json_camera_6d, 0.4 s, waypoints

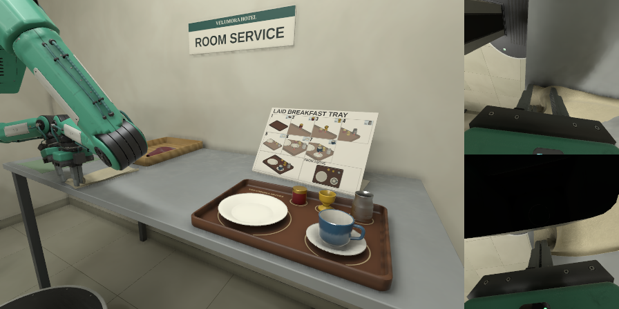R -555 101 872, 0 97 24, 51 -21 84, 2. L -620 87 922, 29 95 7, 50 -21 84, 36. Base. Camera 335, 0 -97 -25
{"right": {"position": [-0.555, 0.101, 0.872], "rotation": [-0.862, -0.126, 0.491, 0.506, -0.209, 0.837], "gripper": 0.002}, "left": {"position": [-0.620, 0.087, 0.922], "rotation": [-0.814, 0.209, 0.542, 0.503, -0.211, 0.838], "gripper": 0.036}, "base": [0.000, 0.000, 0.000]}

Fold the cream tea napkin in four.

{"right": {"position": [-0.552, 0.100, 0.866], "rotation": [-0.862, -0.126, 0.491, 0.507, -0.208, 0.837], "gripper": 0.000}, "left": {"position": [-0.620, 0.087, 0.921], "rotation": [-0.814, 0.209, 0.542, 0.503, -0.211, 0.838], "gripper": 0.036}, "base": [0.000, 0.000, 0.000]}
